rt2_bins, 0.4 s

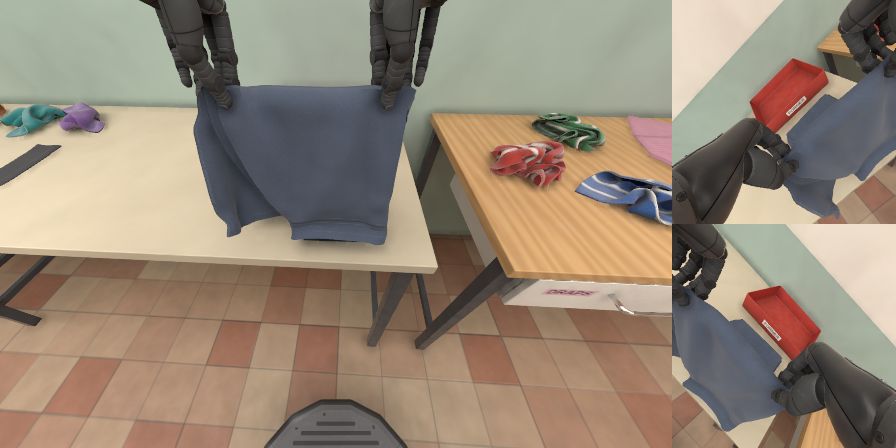R 508 -62 298, -1 0 -100, 98 20 -1, 3, tips 17 33 125, 20 52 126, 4 51 127, -13 47 122, -27 49 109. L 507 139 298, -1 1 -100, -98 21 1, 0, tips 24 -38 124, 23 -56 127, 7 -46 125, -12 -47 122, -28 -49 109. Base. Head 0 34. Camera 206 -2 399, 66 0 -75, 0 -100 0

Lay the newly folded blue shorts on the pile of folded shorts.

0 128 128 128 128 128 128 255 128 128 128 128 128 128 128 128 128 128 128 128 128 128 128 128 128 128 128 128 128 254 128 128 128 128 128 128 128 128 128 128 128 128 128 128 128 126 100 129 128 128
